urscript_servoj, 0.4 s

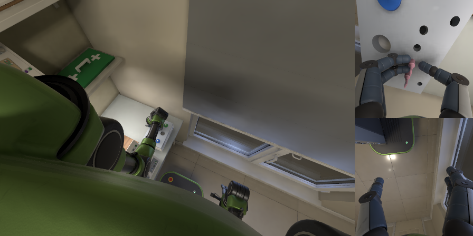R joints -1 -38 112 0 -108 0, 152 -220 119, 11 0 -99, 99 0 11, 126, tips 0 -75 146, 12 74 147, -12 74 147. L joints 12 -3 81 -38 -84 -81, 397 352 86, -1 -5 -100, -26 96 -4, 14, tips 0 17 129, 12 -14 131, -12 -14 130. Torso joints 833. Base. Head 25 62. Camera 89 27 1040, 43 20 -88, 42 -91 0
servoj([-0.0106, -0.6640, 1.9614, 0.0034, -1.8874, 0.0067]) # right
rq_move(0) # right
set_thumb([0.000, -0.075, 0.146]) # right
set_index([0.012, 0.074, 0.147]) # right
set_middle([-0.012, 0.074, 0.147]) # right
servoj([0.2144, -0.0526, 1.4179, -0.6596, -1.4579, -1.4181]) # left
rq_move(226) # left
set_thumb([0.000, 0.017, 0.129]) # left
set_index([0.012, -0.014, 0.131]) # left
set_middle([-0.012, -0.014, 0.130]) # left
set_torso([0.833])
set_base([0.000, 0.000, 0.0000])
set_head([0.4357, 1.0816])

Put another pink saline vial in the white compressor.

servoj([0.2134, -0.0547, 1.4230, -0.6584, -1.4610, -1.4195]) # left
rq_move(246) # left
set_thumb([0.000, 0.012, 0.129]) # left
set_index([0.012, -0.009, 0.131]) # left
set_middle([-0.012, -0.009, 0.130]) # left
set_base([0.000, 0.000, -0.0003])
set_head([0.4370, 1.0817])
